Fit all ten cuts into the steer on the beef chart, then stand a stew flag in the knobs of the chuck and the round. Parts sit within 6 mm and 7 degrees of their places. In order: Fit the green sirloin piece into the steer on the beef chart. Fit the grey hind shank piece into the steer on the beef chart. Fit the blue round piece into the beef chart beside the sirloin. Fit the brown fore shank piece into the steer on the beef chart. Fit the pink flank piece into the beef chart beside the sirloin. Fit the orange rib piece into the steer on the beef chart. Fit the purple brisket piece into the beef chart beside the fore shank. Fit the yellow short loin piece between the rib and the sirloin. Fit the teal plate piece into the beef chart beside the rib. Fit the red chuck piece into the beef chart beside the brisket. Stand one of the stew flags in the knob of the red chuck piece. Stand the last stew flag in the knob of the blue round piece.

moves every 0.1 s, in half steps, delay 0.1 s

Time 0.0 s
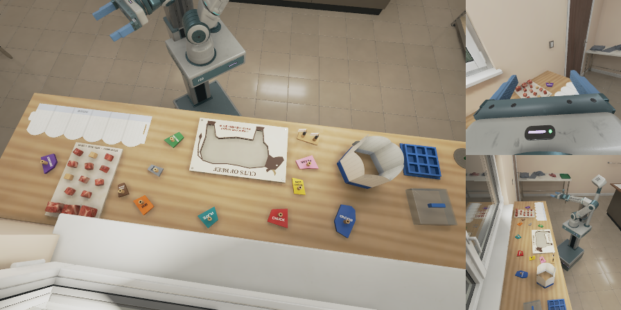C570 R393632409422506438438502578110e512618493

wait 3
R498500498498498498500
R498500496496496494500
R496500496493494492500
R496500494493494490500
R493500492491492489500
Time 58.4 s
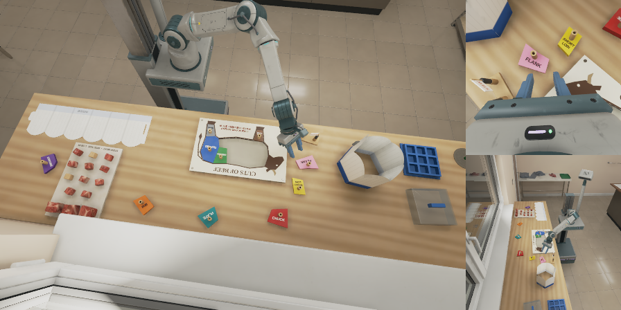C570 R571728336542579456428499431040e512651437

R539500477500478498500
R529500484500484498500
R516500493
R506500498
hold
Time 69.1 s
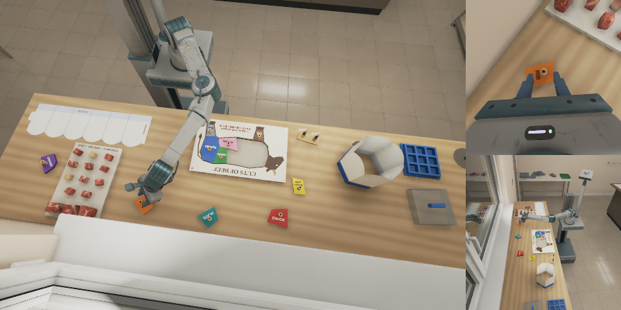C570 R402735285447579469449499586040e470683384

R483526489
R487518493
hold
hold
hold
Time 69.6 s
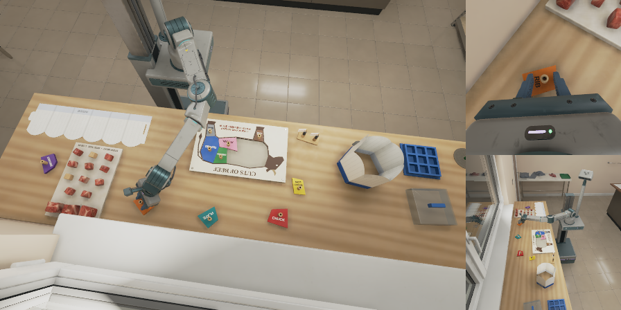C570 R400739284447579469449500586040e467686382

hold
R500500500500500500460
hold
hold
hold
R500496500
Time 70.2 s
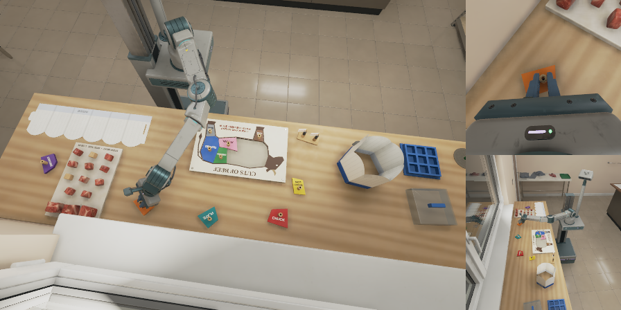C570 R400739283447579469449500586014e467686382

R500474500
R502450500500498500500
R510440503500486498500
R520446507500474498500
R539456511500464498500
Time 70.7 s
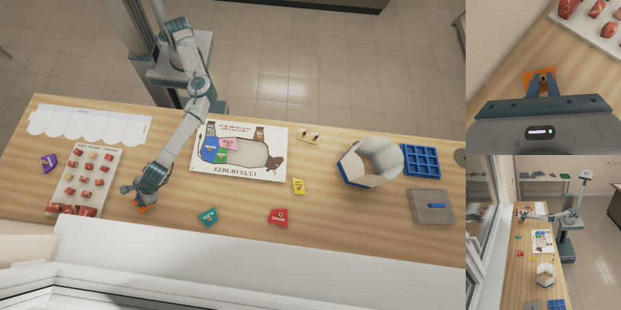C570 R402727284451579462439500579014e469677384

R553464518500460500500
R564478524500458500500
R568488526500458500500
R568496526500458500500
R570500525502458500500
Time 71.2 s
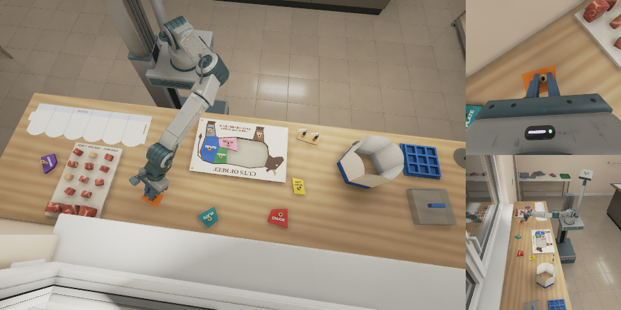C570 R418723290467578447415500553014e480660395

R570500525502458498500
R570500527502458498500e484420537
R570500527500458498500e476420536
R570500527500458500500
R570500527500458500500
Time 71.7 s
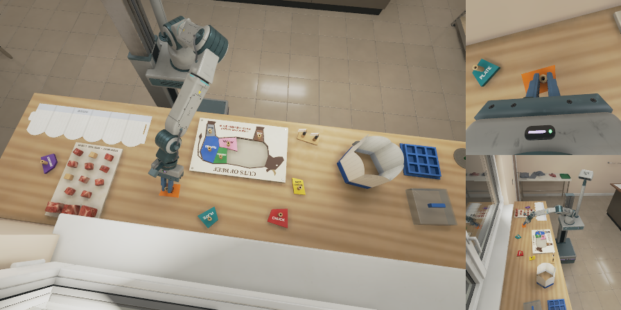C570 R434723296486578440403500523014e477641404

R570502529500456500500
R568500530500456498500
R568500530502458498500
R570500529502458498500
R570500531500458500500
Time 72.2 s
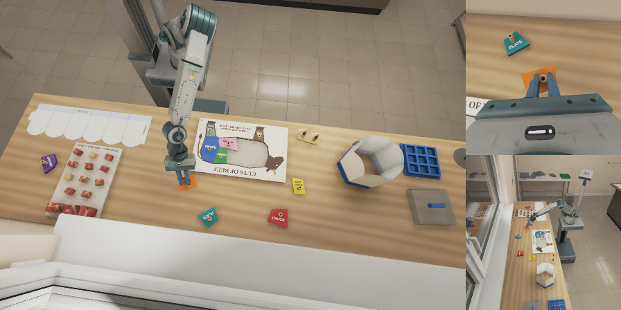C570 R453723304510579439401500484014e469629409

R568500532500458500500
R568500532500458500500
R570500531500458498500
R568498534500458498500
R568500534502458500500
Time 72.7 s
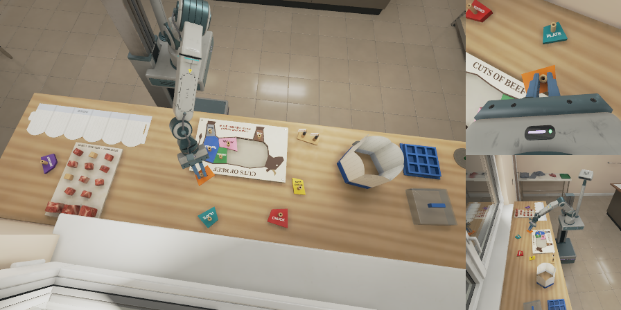C570 R469723311529578445412500453014e465625412

R568500534502458500500
R568500534500458500500
R567500536500458498500
R567500536500458498500
R566500534502460498500
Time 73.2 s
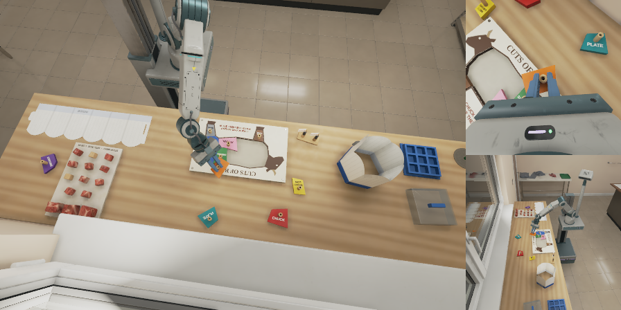C570 R486723319547579459434500425014e466624413

R566500534500460500500
R567498536500458500500
R567500536500458500500
R562500534502460500500
R554504530502464500500
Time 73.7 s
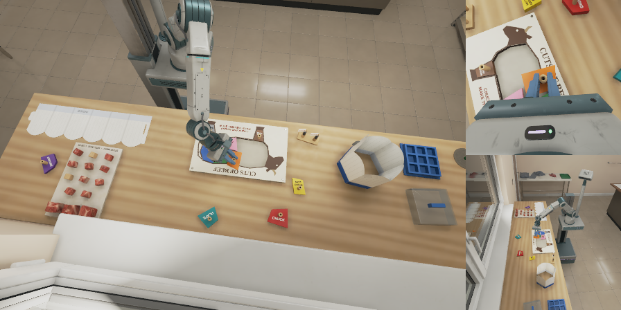C570 R504723329558579480468500405014e468626412

R546504527500470498500
R535508520500480498500
R525510514500490500500
R515508507500496500500
hold
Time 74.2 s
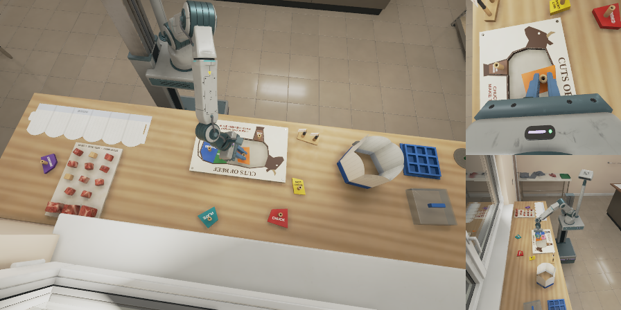C570 R511725332560579488480500402014e471628411

hold
hold
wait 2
Re524508506
Re547518513
Re561526518
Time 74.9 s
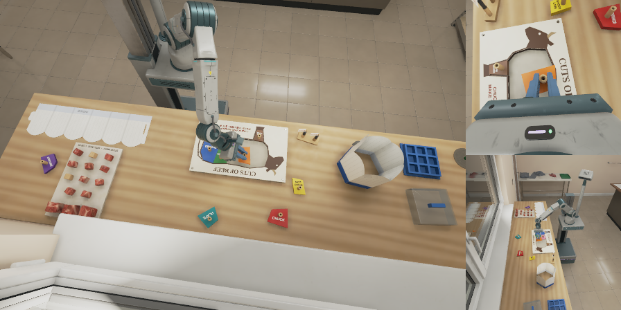C570 R511725332561579488480500402014e475630412

R500500500e561528516
R498498498e561532516
Re561538516
Re561544516
Re559550514
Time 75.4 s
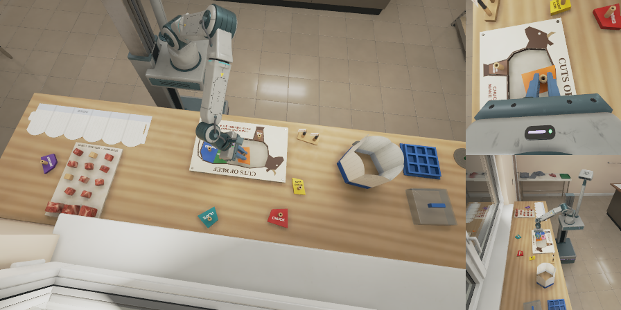C570 R511725332561579488480500402014e490639416

R500498500e559554514
Re557562512
Re547556511
R500500500
hold
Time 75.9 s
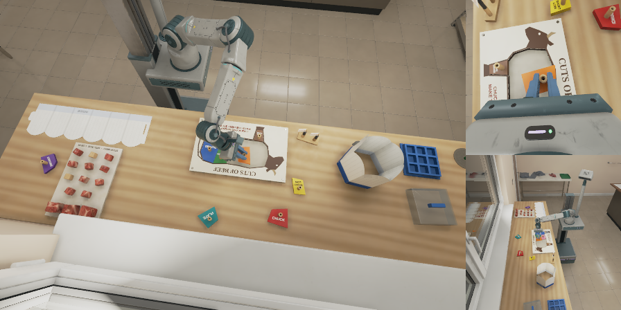C570 R511725332560579488480500402014e502651419

hold
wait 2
R500500500
hold
hold
R500526500498502500500
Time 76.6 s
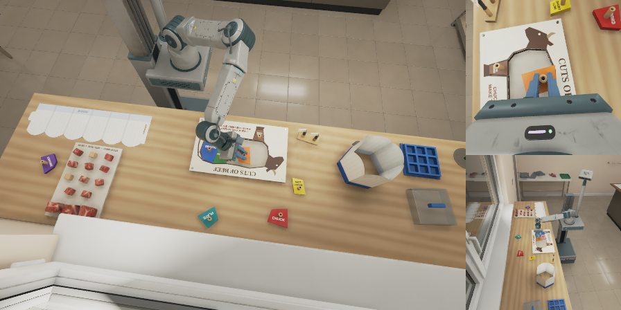C570 R511725332561579488480500402014e502651419

R500550498
R502554500498502498500e511532491
R500536500
R500524502
R500518500
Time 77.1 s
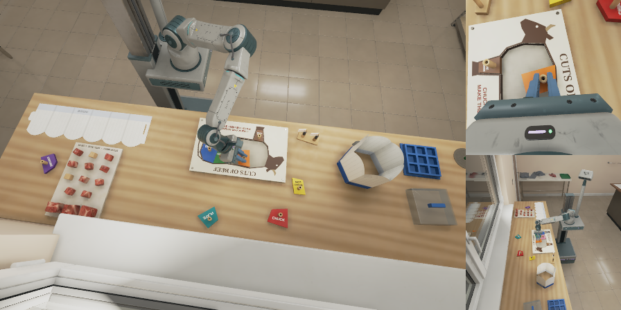C570 R511734332561578486479499402014e503657417

R500514498
R500510500
hold
hold
R500500500
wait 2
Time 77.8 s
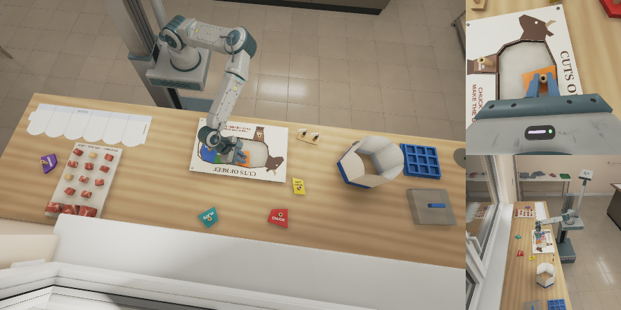C570 R511736332561578486479499402014e503657417

hold
R500500500500500500525
hold
hold
hold
R500490500
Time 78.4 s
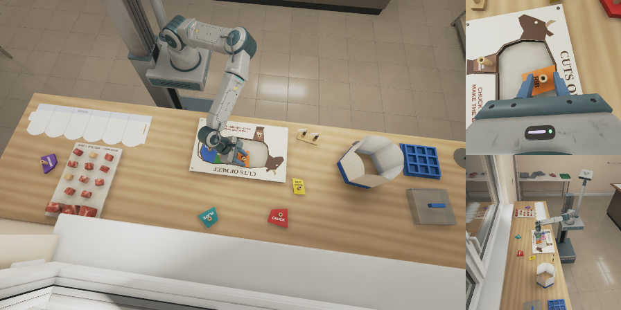C570 R511736332561578486479499402039e503657417

R500468500
R486450501500504500500
R454452499500514500500
R418468499500524500500
R392486497500530500500e484480495
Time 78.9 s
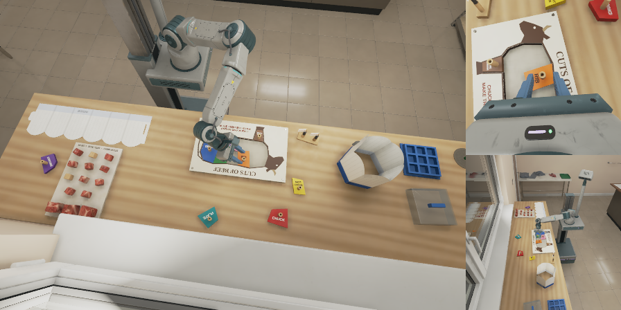C570 R500727332559578479468499405039e501651418

R382496498500532500500e481488487
R378500498500532500500e477490482
R377500496500532502500e472488478
R378500498500534502500e470492474
R378500498500534500500e468494470
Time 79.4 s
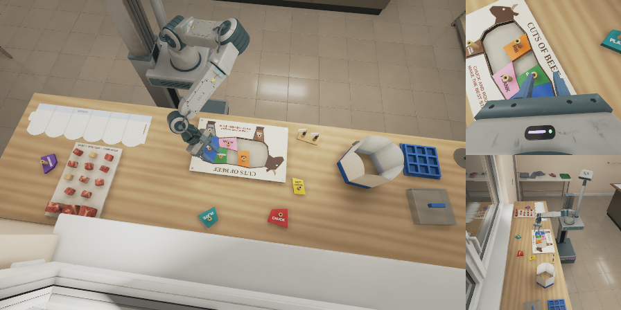C570 R469727331551578464443499418039e495648414

R378500498500534500500e464498466
R377498496500532500500e462500464
R378500498502532500500e460502465
R376500498502532500500e455502463
R376500498500534502500e453504463
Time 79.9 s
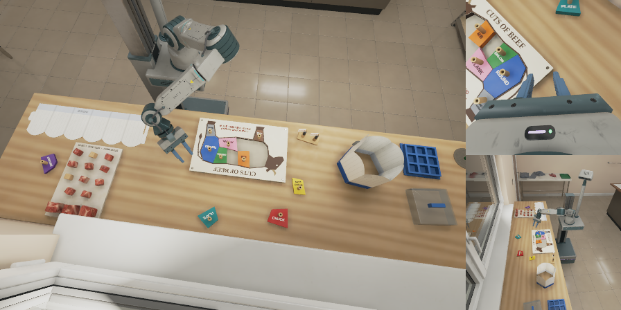C570 R441727331541578453424500435039e485648405

R376500498500534502500e453504463
R378502500500534502500e449510461
R376500500500532500500e445510462
R376500498500532500500e443510464
R376498498500534500500e439512464
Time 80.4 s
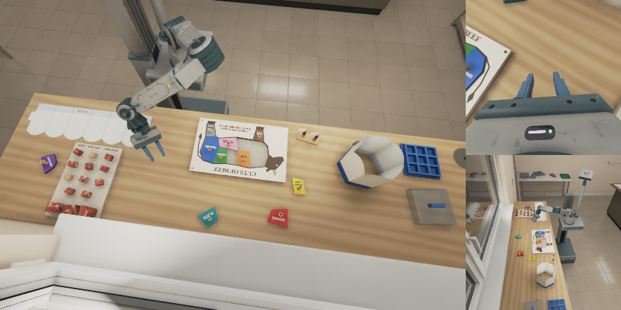C570 R410727331525578443409500459039e471649395

R376500500500534500500e440514466
R376500500500534500500e438516468
R374500500500534502500
R376500500500532502500
R376500502500532500500
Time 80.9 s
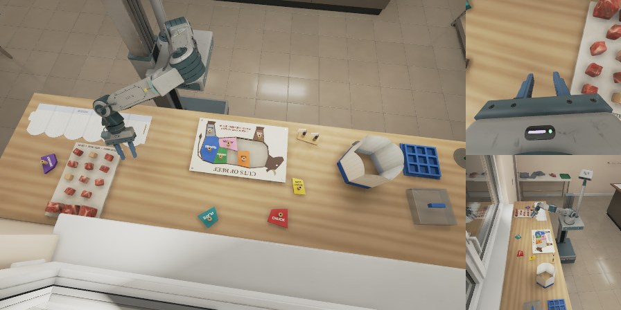C570 R379727331508578438401500487039e455653388

R376500502500534500500e430522477
R374500502500534500500e432528478
R376500502502534502500
R374500504502534502500
R374500502500534502500
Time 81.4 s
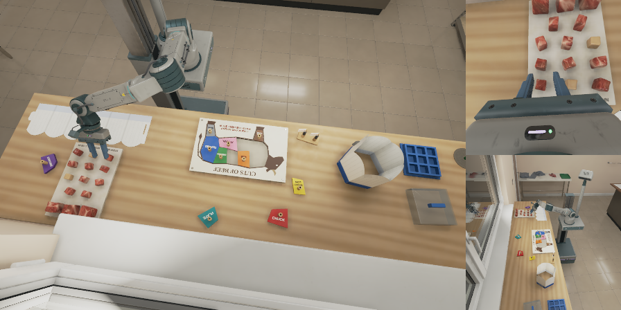C570 R347727332490579440401500516039e437659383

R376500502500532500500e423528491
R376500504500532500500e421534493
R376500504500534500500
R374500504500534502500
R374500504500534502500
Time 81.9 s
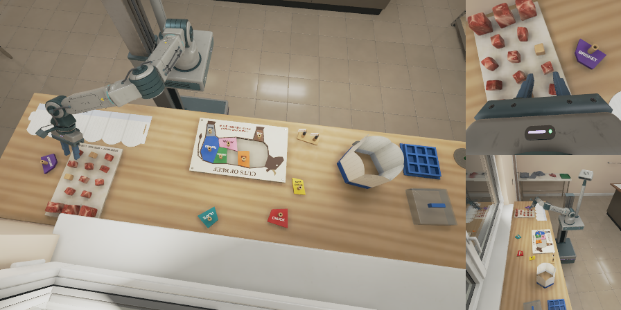C570 R312727333472579446411500546039e416666382

R382500504500532502500
R398500505500528502500
R418500503500522502500
R440500502500516500500
R462500501498510500500
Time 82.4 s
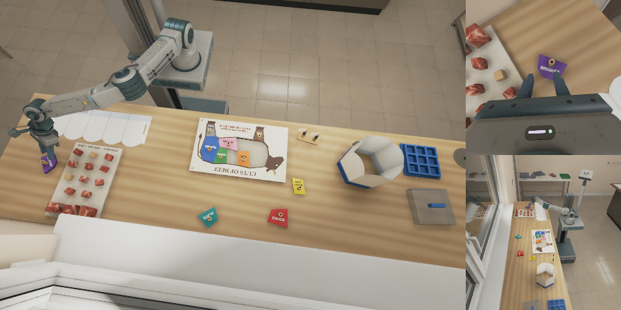C570 R291727334462580453422500562039e398673385

R482498501
hold
hold
R502500500
hold
hold
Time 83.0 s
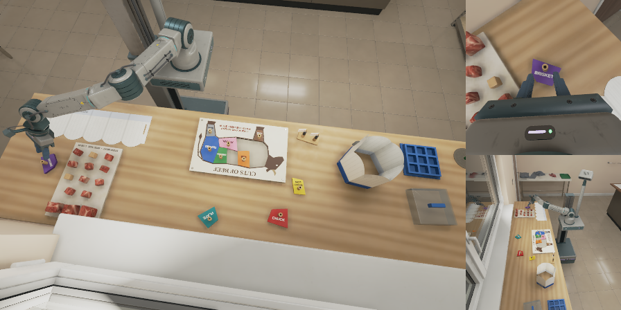C570 R290727334461579452422500563039e397674386

hold
R483524485
R468546472500500502500
R466554470
R476538478
R489524485
